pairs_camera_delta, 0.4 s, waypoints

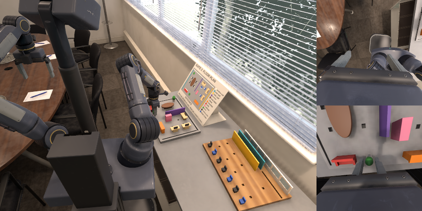R -27 44 1399, 2 79 62, 31 58 -75, 34. L -551 -139 914, 2 79 62, 100 -6 5, 110. Base. Camera 958, -2 -79 -62

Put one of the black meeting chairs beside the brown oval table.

R: position x=+34 y=-33 z=-54 | L: position x=-1 y=+0 z=+0 rotation rx=+0.1 ry=+0.0 rz=+0.0
